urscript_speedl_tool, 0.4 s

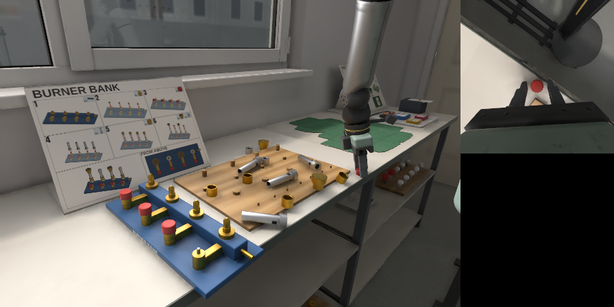R 396 342 758, 24 97 -3, -14 0 -99, 41. Base. Camera 358, 0 36 93, 100 -1 0

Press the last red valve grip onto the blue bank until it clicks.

speedl(in_tool([0.000, 0.000, 0.000, 0.00, 0.00, 0.00]), a=5)
rq_move(247)
set_base([0.000, 0.000, 0.000])
